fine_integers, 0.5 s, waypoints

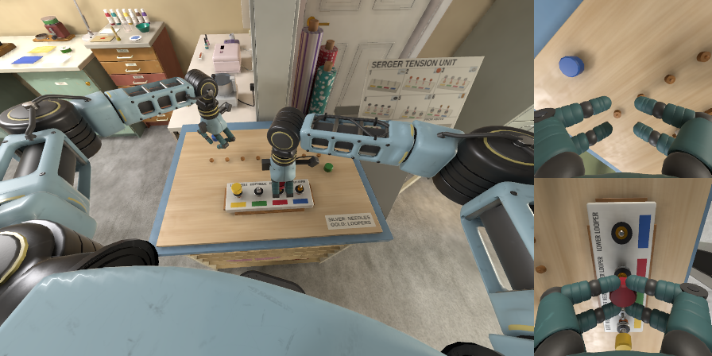R 401 56 90, 0 0 -100, -95 -32 0, 5, tips 19 -10 106, 19 11 107, -19 10 107, -19 -10 108. L 527 314 72, -1 0 -100, -34 -94 0, 24, tips 19 20 109, 19 -20 109, -19 -21 109, -19 21 109. Base. Head 15 57. Camera 122 20 558, 53 14 -84, 26 -96 0
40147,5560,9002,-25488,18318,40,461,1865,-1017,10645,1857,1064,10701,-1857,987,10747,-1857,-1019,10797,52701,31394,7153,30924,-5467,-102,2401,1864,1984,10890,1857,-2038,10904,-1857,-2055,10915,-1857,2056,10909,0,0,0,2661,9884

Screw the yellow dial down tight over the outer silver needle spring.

40150,5567,9017,-25489,18329,45,0,1858,-366,10168,1857,-109,9733,-1857,-249,9739,-1857,255,9749,58596,36086,5282,30853,6090,-6,2390,1864,2058,10890,1857,-2086,10851,-1857,-2047,10925,-1857,2069,10911,-1,-5,1,2658,9884
